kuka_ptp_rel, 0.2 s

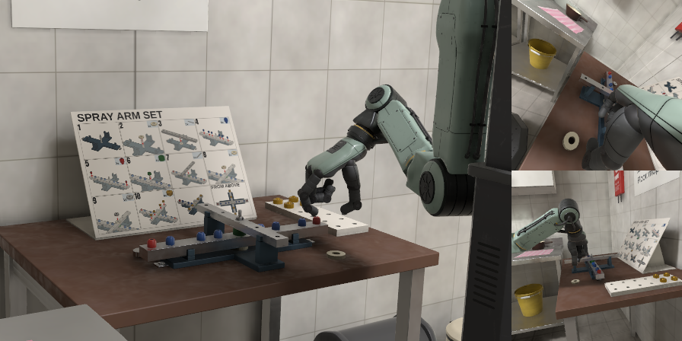R joints 19 -5 120 41 -112 -78, 401 21 88, 1 1 -100, 24 97 2, 31, tips 22 22 131, 21 91 134, 8 53 90, -13 48 80. Torso joints 753. Base. Camera -860 998 487, 83 -52 -19, -53 -85 3

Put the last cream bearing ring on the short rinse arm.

PTP_REL {A1 3.97, A2 -1.95, A3 -2.24, A4 -0.68, A5 2.12, A6 -4.72}
GRIP(27.5)
SET_thumb({thumb_x 0.0, thumb_y 2.9, thumb_z -0.2})
SET_index({index_x 0.2, index_y -1.8, index_z 1.0})
